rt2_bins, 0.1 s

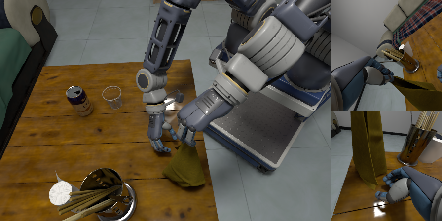R 724 -77 618, -21 55 -81, 98 16 -15, 32, tips 13 17 104, 18 62 106, 3 62 106, -10 62 102. L 770 7 848, 21 -5 -98, -94 25 -21, 0, tips 10 -35 105, 16 -42 105, 4 -42 106, -11 -38 102. Camera 940 115 1217, -41 -40 -82, -67 74 -2

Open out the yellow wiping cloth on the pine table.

0 127 135 129 128 128 128 153 128 128 128 128 128 128 128 128 128 128 128 128 128 128 128 128 128 128 255 128 128 128 128 128 128 128 128 128 128 128 128
